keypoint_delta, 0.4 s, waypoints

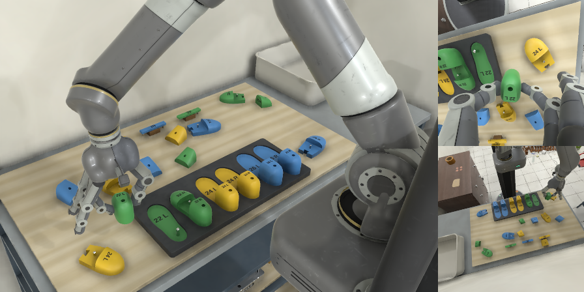R -192 665 692, 7 100 4, -90 8 -42, 35, tips 0 -30 175, 30 101 174, 0 28 178, -30 102 174. Base. Camera 781, 2 59 81, 100 -3 0

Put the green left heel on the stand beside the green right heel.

R597510495481501504517499501t500528489i500498501m500458480r500506496 B500500500
